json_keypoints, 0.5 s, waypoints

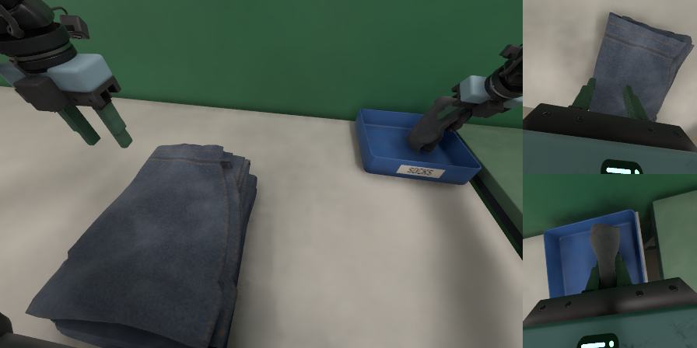R 796 -379 938, 53 10 -84, 5 -99 -9, 18. L 462 314 1019, 8 -2 -100, 3 -100 2, 50. Base. Head 10 45. Camera 221 14 1224, 70 12 -71, 17 -98 0
{"right": {"points": [732.8, -391.2, 1039.2, 794.9, -359.7, 939.5, 796.7, -397.9, 936.0]}, "left": {"points": [451.9, 315.9, 1138.6, 462.6, 278.8, 1019.8, 460.7, 348.3, 1018.2]}, "base": [0.0, 0.0, 0.000], "head": [0.174, 0.787]}

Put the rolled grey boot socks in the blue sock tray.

{"right": {"points": [734.3, -383.3, 1001.1, 793.9, -337.6, 905.7, 798.0, -373.5, 898.2]}, "left": {"points": [451.9, 315.8, 1138.6, 462.5, 278.7, 1019.8, 460.6, 348.3, 1018.2]}, "base": [-0.1, 0.0, 0.000], "head": [0.173, 0.788]}
